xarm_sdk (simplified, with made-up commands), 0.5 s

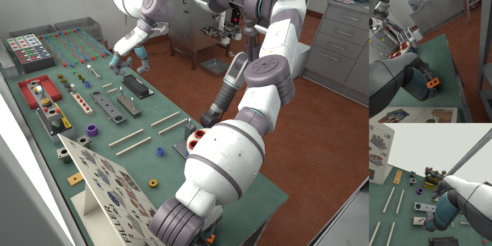R 659 0 225, 0 0 -100, 94 -33 0, 26, tips 24 26 134, 25 90 136, 9 54 93. L 767 560 25, 0 0 -100, 94 35 0, 26, tips 22 -33 153, 34 -79 155, 9 -80 154. Base. Camera 1019 753 710, -48 -57 -67, -78 62 3
right.set_servo_cartesian([659.2, -0.4, 225.1, 180.0, -0.1, 70.4])
right.set_gripper_position(188)
right.move_thumb(24.2, 25.7, 133.6)
right.move_index(24.8, 90.3, 135.6)
right.move_middle(8.7, 54.4, 92.5)
left.set_servo_cartesian([766.8, 560.4, 24.9, 179.8, 0.1, 110.6])
left.set_gripper_position(185)
left.move_thumb(21.9, -33.3, 152.9)
left.move_index(33.8, -79.4, 154.5)
left.move_middle(8.8, -79.9, 154.3)
base.move(0.0, 0.0, 0.0)

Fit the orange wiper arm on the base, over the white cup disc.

right.set_gripper_position(185)
right.move_thumb(24.2, 26.1, 133.6)
right.move_index(24.8, 90.1, 134.8)
right.move_middle(8.7, 54.7, 92.3)
left.set_servo_cartesian([766.7, 560.3, 24.9, 179.8, 0.1, 110.6])
left.set_gripper_position(46)
left.move_thumb(22.2, -42.1, 152.2)
left.move_index(33.0, -72.9, 153.9)
left.move_middle(8.8, -73.1, 153.7)
